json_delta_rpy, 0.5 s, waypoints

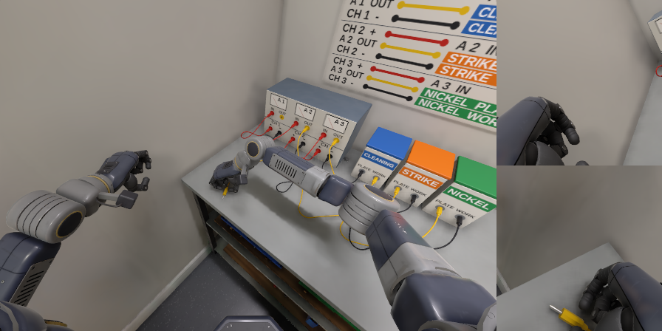R 547 83 4, -5 1 -100, 23 97 0, 10, tips 18 29 106, 18 65 108, 6 44 74, -10 40 66, -21 39 59. L 471 271 180, 48 -14 -87, -88 0 -48, 10, tips 17 -29 106, 18 -65 108, 7 -44 74, -10 -40 66, -21 -39 60. Base. Head 0 46. Camera 114 1 582, 70 0 -72, 0 -100 0

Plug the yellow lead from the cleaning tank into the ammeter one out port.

{"right": {"position": {"x": -2.3, "y": 0.3, "z": -10.4}, "rotation": {"roll": 0.0, "pitch": 0.1, "yaw": 0.0}, "thumb": {"thumb_x": 0.0, "thumb_y": -0.2, "thumb_z": 0.0}, "index": {"index_x": -0.9, "index_y": -0.1, "index_z": -0.4}, "middle": {"middle_x": 0.0, "middle_y": 0.3, "middle_z": -0.5}, "ring": {"ring_x": 0.0, "ring_y": 0.0, "ring_z": 0.1}, "little": {"little_x": 0.2, "little_y": 0.1, "little_z": 0.0}}, "left": {"position": {"x": 0.1, "y": 0.0, "z": 0.0}, "thumb": {"thumb_x": 0.0, "thumb_y": 0.3, "thumb_z": 0.0}, "index": {"index_x": 0.0, "index_y": 0.1, "index_z": -0.1}, "middle": {"middle_x": 0.0, "middle_y": 0.0, "middle_z": 0.1}, "ring": {"ring_x": 0.2, "ring_y": 0.3, "ring_z": -0.7}, "little": {"little_x": -0.6, "little_y": -0.1, "little_z": -0.3}}, "base": {"forward": -0.1, "left": 0.0, "turn_left": 0.0}, "head": {"pan": 0.0, "tilt": 0.1}}
